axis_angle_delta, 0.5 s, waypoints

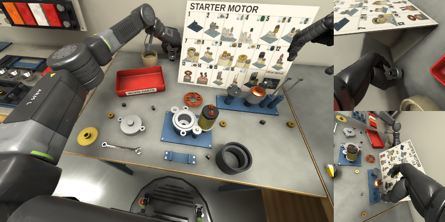R 460 -271 1064, 0 0 -100, 56 83 0, 62, tips 15 8 124, 23 85 125, 6 86 125, -10 40 66, -21 39 59. L 749 103 873, 44 5 -90, -15 99 -2, 24, tips 15 -19 125, 15 -74 125, 6 -43 75, -10 -41 66, -21 -39 60. Base. Camera 140 12 1268, 53 12 -84, 17 -98 -3

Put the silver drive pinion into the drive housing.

right position: -0.1 0.0 0.0; thumb: 0.0 0.0 0.0; index: 0.0 0.0 0.0; middle: -0.1 0.0 0.0; ring: 0.0 0.0 0.0; little: 0.1 0.0 -0.1
left gripper: 1.5; thumb: 0.0 -0.7 0.0; index: 0.0 0.7 0.0; middle: 0.0 0.0 -0.1; ring: 0.0 0.0 0.0; little: 0.0 0.0 0.0
base: -0.1 0.0 0.0
